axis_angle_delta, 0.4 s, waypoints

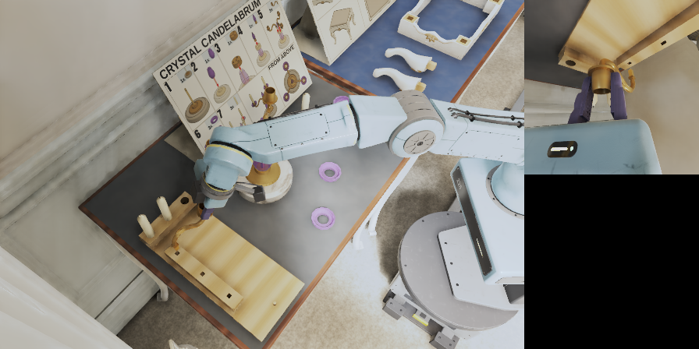R 828 117 110, 34 13 -93, -30 95 2, 25. Camera 708 526 878, 0 -55 -84, -100 1 -1

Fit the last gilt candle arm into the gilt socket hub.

position: -7.1 1.4 4.3; rotation: -0.02 0.03 -1.00 25.9; gripper: 0.0
